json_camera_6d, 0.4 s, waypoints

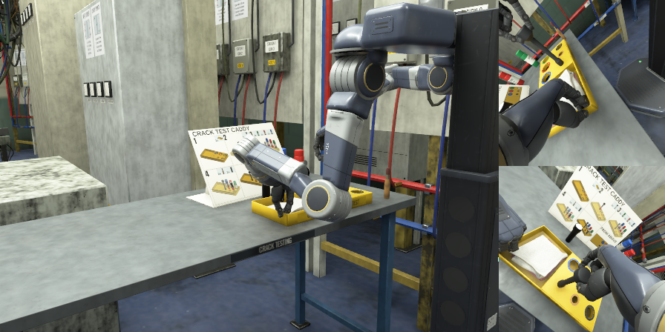R 258 -28 1324, 0 98 18, -73 -12 68, 15, tips 7 28 123, 19 71 125, 6 45 62, -10 43 56, -22 42 51. L 102 143 1219, 3 98 19, -81 13 -56, 0, tips 15 -40 123, 24 -53 126, 7 -53 125, -10 -43 56, -22 -42 51. Base. Camera 420, -2 -98 -20
{"right": {"position": [0.258, -0.028, 1.324], "rotation": [-0.686, 0.134, -0.715, -0.728, -0.121, 0.675], "gripper": 0.015, "thumb": [0.007, 0.028, 0.123], "index": [0.019, 0.071, 0.125], "middle": [0.006, 0.045, 0.062], "ring": [-0.010, 0.043, 0.056], "little": [-0.022, 0.042, 0.051]}, "left": {"position": [0.102, 0.143, 1.219], "rotation": [0.579, 0.143, -0.803, -0.815, 0.134, -0.564], "gripper": 0.000, "thumb": [0.015, -0.040, 0.123], "index": [0.024, -0.053, 0.126], "middle": [0.007, -0.053, 0.125], "ring": [-0.010, -0.043, 0.056], "little": [-0.022, -0.042, 0.051]}, "base": [0.000, 0.000, 0.000]}

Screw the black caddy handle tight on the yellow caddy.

{"right": {"position": [0.261, -0.029, 1.329], "rotation": [-0.981, 0.058, -0.186, -0.194, -0.188, 0.963], "gripper": 0.000, "thumb": [0.022, 0.066, 0.106], "index": [0.023, 0.025, 0.103], "middle": [0.006, 0.045, 0.062], "ring": [-0.010, 0.043, 0.056], "little": [-0.022, 0.042, 0.051]}, "left": {"position": [0.100, 0.145, 1.218], "rotation": [0.581, 0.142, -0.802, -0.814, 0.126, -0.567], "gripper": 0.000, "thumb": [0.019, -0.074, 0.105], "index": [0.018, -0.030, 0.114], "middle": [0.004, -0.032, 0.112], "ring": [-0.011, -0.043, 0.056], "little": [-0.022, -0.042, 0.051]}, "base": [0.000, 0.000, -0.001]}
